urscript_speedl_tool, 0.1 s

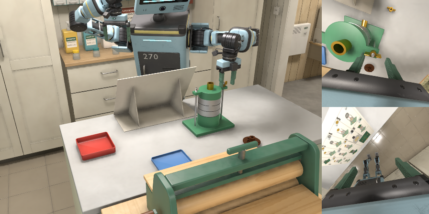R -233 396 1590, 0 100 0, -98 0 18, 110. L 309 571 1378, -1 100 -1, 88 1 48, 58. Base. Camera 794, -1 45 89, 100 2 0

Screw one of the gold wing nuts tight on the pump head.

speedl(in_tool([0.000, 0.000, 0.000, 0.00, 0.00, 0.00]), a=5) # right
rq_move(0) # right
speedl(in_tool([0.050, -0.020, -0.002, 0.00, 0.00, 0.00]), a=5) # left
rq_move(121) # left
set_base([0.000, 0.000, 0.00])
